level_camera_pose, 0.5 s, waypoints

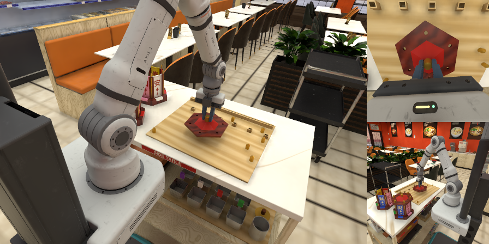R 135 532 789, 1 100 0, 90 -1 -45, 21. Base. Camera 1528, 3 58 81, 100 -6 0
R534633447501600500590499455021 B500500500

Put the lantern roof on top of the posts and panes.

R508605476501600500582499443011
